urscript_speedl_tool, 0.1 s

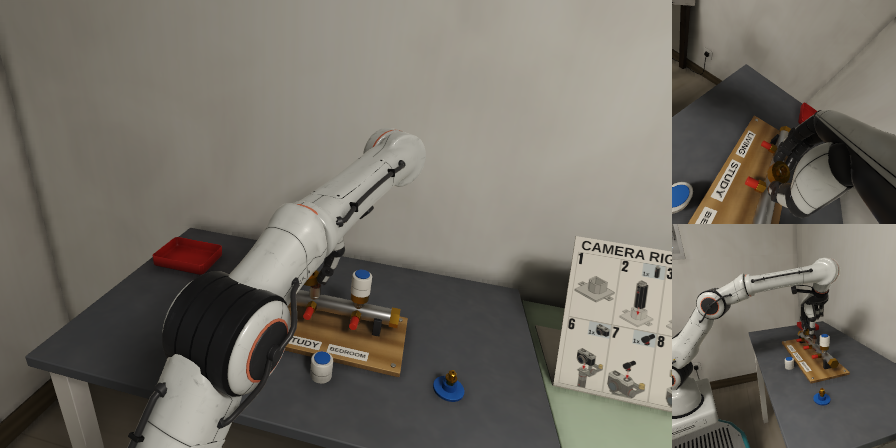R -16 460 709, 1 100 1, -94 1 34, 27, tips 21 42 176, 34 91 178, 9 90 178, -15 62 79, -31 59 72. Base. Camera 595, 3 44 90, 100 -8 0

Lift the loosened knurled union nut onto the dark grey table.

speedl(in_tool([0.161, 0.045, 0.064, 0.00, 0.00, 0.00]), a=5)
rq_move(232)
set_thumb([0.000, 0.000, 0.000])
set_index([0.000, 0.000, 0.000])
set_middle([0.000, 0.000, 0.000])
set_ring([0.000, 0.000, 0.000])
set_little([0.000, 0.000, 0.000])
set_base([0.000, 0.000, 0.00])
